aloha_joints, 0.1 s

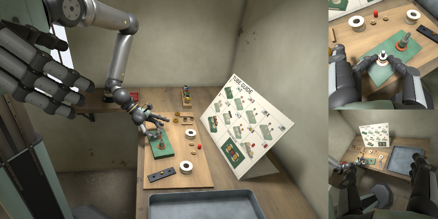R joints 95 58 -55 137 -64 11 -138, 439 -46 572, 35 71 -61, 82 -55 -17, 126, tips 0 -75 145, 23 74 147, 0 74 147, -23 74 147. L joints -1 77 -88 114 58 -26 150, 321 416 53, 76 7 -64, 7 -100 -3, 20, tips 0 19 145, 23 -90 139, 0 -19 147, -23 -88 140. Torso joints 923. Base. Camera 707 -227 695, -40 73 -56, 87 49 3
[-0.018, 1.339, -1.538, 1.982, 1.007, -0.458, 2.624, 0.16, 0.000, 0.019, 0.145, 0.023, -0.090, 0.139, 0.000, -0.019, 0.147, -0.023, -0.088, 0.140, 1.664, 1.005, -0.954, 2.388, -1.123, 0.198, -2.415, 1.00, 0.000, -0.075, 0.145, 0.023, 0.074, 0.147, 0.000, 0.074, 0.147, -0.023, 0.074, 0.147, 0.923, 0.000, 0.000, 0.000]

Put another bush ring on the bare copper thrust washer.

[-0.019, 1.346, -1.538, 1.991, 1.009, -0.459, 2.622, 0.18, 0.000, 0.021, 0.145, 0.023, -0.089, 0.140, 0.000, -0.020, 0.147, -0.023, -0.087, 0.140, 1.664, 1.005, -0.954, 2.388, -1.123, 0.198, -2.415, 1.00, 0.000, -0.075, 0.145, 0.023, 0.074, 0.147, 0.000, 0.074, 0.147, -0.023, 0.074, 0.147, 0.923, 0.000, 0.000, 0.000]
